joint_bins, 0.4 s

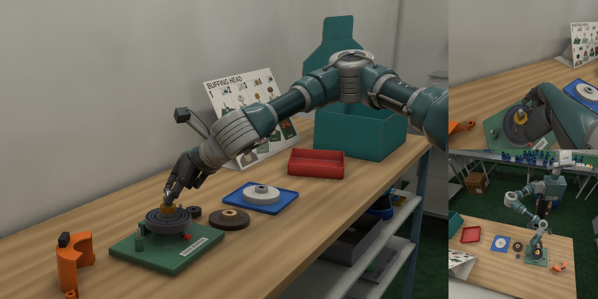R joints 103 43 -113 106 -134 74 -34, 645 -151 128, 47 30 -83, 52 -86 -1, 29, tips 15 16 124, 15 77 126, 6 43 74, -10 40 66, -21 39 59. Torso joints 664. Base. Camera 160 743 538, 36 -89 -29, -93 -38 1

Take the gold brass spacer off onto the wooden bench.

125 127 127 127 125 127 130 77 128 128 128 128 128 128 128 128 128 128 128 128 128 128 128 128 128 128 128
